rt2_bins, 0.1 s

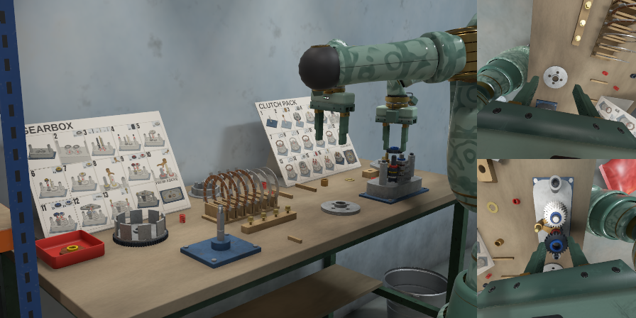R 369 -34 154, -2 0 -100, -98 -21 1, 42. L 377 267 217, 1 0 -100, 100 -2 1, 67. Base. Camera -477 1364 466, 72 -65 -22, -67 -74 0

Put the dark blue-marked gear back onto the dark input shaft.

0 128 128 128 128 128 128 182 128 128 128 128 128 128 99 128 128 128
